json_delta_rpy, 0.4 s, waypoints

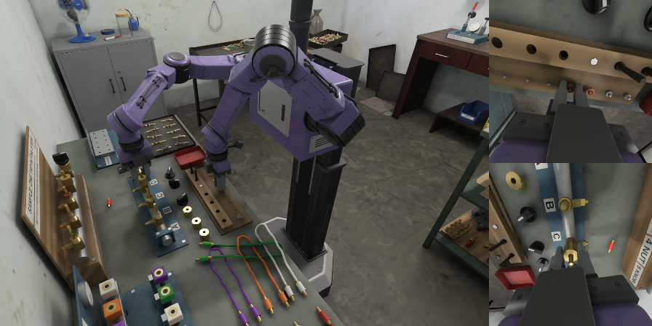R 585 -51 940, 0 0 -100, 100 9 0, 27. L 349 20 866, 0 -1 -100, 1 -100 1, 16. Base. Camera 634 740 1548, -37 -70 -61, -88 48 -1

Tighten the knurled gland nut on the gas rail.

{"right": {"position": {"x": -0.2, "y": -0.9, "z": -1.2}, "rotation": {"roll": -0.5, "pitch": -0.1, "yaw": -58.8}, "grip": 0.00}, "left": {"position": {"x": 0.3, "y": 0.0, "z": -0.3}, "grip": 0.00}}
